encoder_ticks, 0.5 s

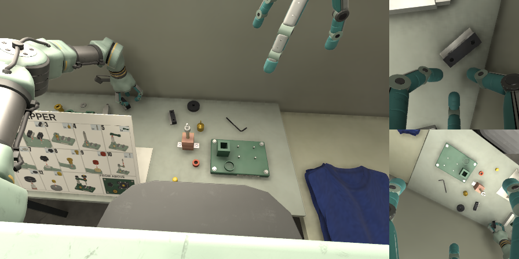R joints 117 33 -81 101 -115 138 112, 428 -147 459, 0 0 -100, 0 100 0, 142, tips 0 -82 147, 71 41 147, -71 41 147. L joints 87 28 -123 53 -93 68 39, 640 317 54, 8 4 -100, 82 57 9, 39, tips 0 29 145, 23 -13 144, -23 -13 144. Torso joints 484. Base. Head 3 56. Camera 98 4 647, 55 3 -83, 5 -100 0
3377,2424,1131,3200,743,3617,3323,142,0,-82,147,71,41,147,-71,41,147,3038,2370,652,2652,985,2823,2491,39,0,29,145,23,-13,144,-23,-13,144,484,0,0,2048,2082,2686

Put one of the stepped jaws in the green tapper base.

3377,2424,1131,3200,743,3617,3323,142,0,-82,147,71,41,147,-71,41,147,3033,2359,649,2614,985,2854,2705,49,0,32,147,28,-16,147,-28,-16,147,484,0,0,2048,2082,2686
